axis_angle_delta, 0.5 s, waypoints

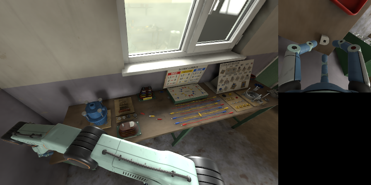R 405 562 777, 0 1 -100, -97 23 0, 48, tips 0 -32 146, 28 16 147, -28 16 146. Base. Head -26 46. Camera 51 175 1428, 63 -30 -72, -44 -90 0

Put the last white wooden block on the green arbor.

position: 0.1 -0.2 -2.4; rotation: 0.03 -0.04 -1.00 0.9; gripper: 4.8; thumb: 0.0 0.0 0.0; index: 0.0 0.0 0.0; middle: 0.0 0.0 0.0
